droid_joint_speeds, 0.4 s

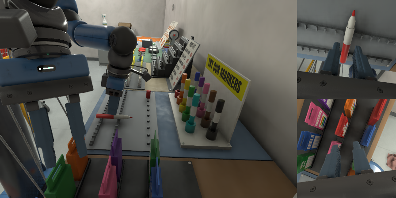R joints 19 -17 130 -16 -92 -143, 350 -377 173, 22 -38 -90, -86 -51 0, 27. L joints -42 9 84 6 -101 -137, 349 -61 50, -17 0 -99, 0 -100 -1, 27. Torso joints 802. Base. Camera 453 -543 346, 2 88 -47, 100 0 5

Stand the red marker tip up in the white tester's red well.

[0.00, 0.00, 0.00, 0.00, 0.00, 0.00, 0.71, 0.02, 0.04, -0.12, 0.04, 0.02, -0.02, 0.71, 0.000, 0.000, 0.000, 0.000]
